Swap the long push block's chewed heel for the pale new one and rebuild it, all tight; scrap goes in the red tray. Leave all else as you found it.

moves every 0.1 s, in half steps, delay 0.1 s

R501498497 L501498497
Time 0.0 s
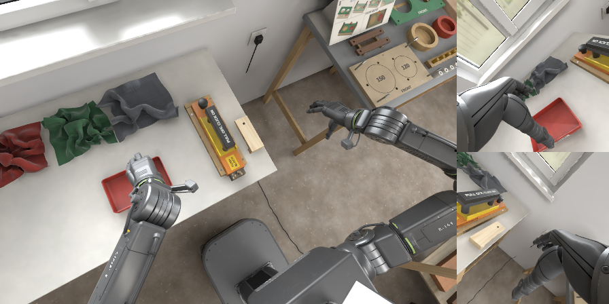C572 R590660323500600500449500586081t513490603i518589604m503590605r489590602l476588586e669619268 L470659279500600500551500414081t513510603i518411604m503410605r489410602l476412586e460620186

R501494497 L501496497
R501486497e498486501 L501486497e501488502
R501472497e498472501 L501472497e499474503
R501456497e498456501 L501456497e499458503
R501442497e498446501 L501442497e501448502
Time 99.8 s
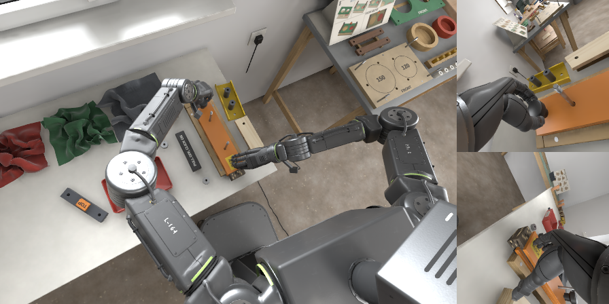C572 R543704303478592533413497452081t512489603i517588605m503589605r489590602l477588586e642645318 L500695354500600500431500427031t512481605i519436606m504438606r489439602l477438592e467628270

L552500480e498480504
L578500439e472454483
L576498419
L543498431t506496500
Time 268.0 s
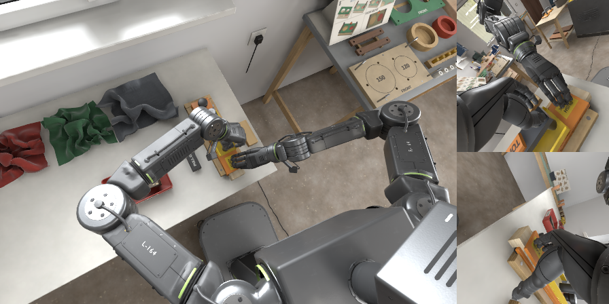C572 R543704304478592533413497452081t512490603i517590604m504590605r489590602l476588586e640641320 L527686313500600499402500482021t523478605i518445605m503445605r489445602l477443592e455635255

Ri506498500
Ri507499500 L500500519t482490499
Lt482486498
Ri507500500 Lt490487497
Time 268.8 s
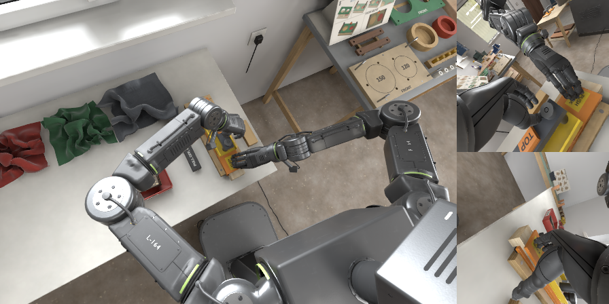C572 R543704304478592533413497452081t512490603i518592603m503590605r489590602l476588586e640641320 L526686318500600500402500482017t510475604i518445605m503445605r489445602l477443592e458635258

Ri506497500 L461500499
L468500459e471490464
L491500417
L513498393
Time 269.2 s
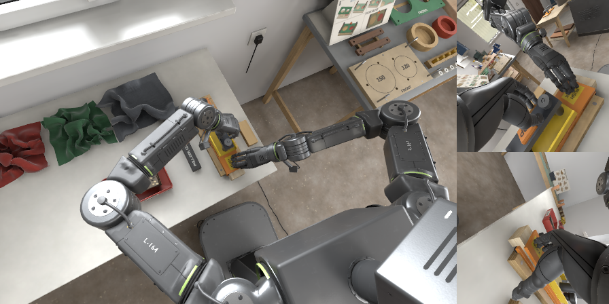C572 R543704304478592533413497452081t512490603i518592603m504590605r489590602l476588586e640641320 L521686317500600501402500482019t512476604i518443605m503445605r489445602l477443592e456635256

Ri505497501m500499500 L531500408
Ri505496501 L540502448i500508499
Ri505495501 L531500511i500502500r501503499
Ri505496501m500499501 L512500576
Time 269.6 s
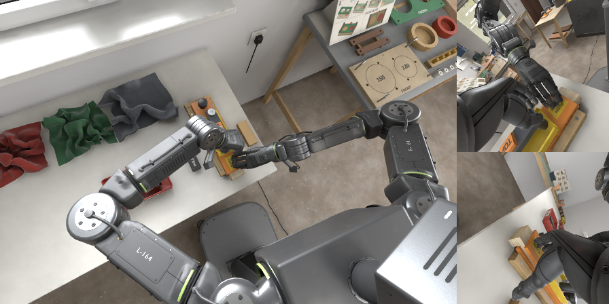C572 R543704304478592533413497452081t512490603i518591603m504590605r489590602l476588586e640641320 L526686305500600501402500482018t512476604i518446605m503445605r489444602l477443592e451634249

L498500595i500499500
Rm500501500 L492500572
Ri506498500 Lt492498500
L498500526t483494500
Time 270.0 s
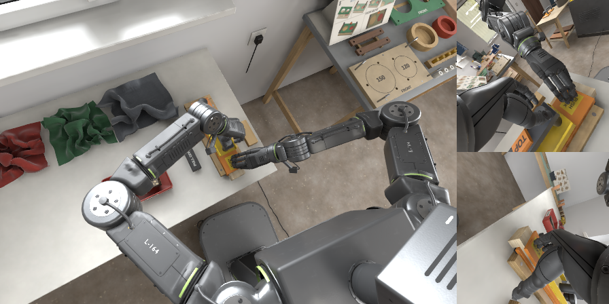C572 R543704303479592533412497452081t512490603i517590604m503590605r489590602l476588586e640641320 L526686315500600499402500482025t530483604i518445605m503445605r489445602l477443592e456635257

Ri507499500 Lt478491499
Ri507500500 Lt475489499
Lt474487498
Ri508500499 Lt479483496
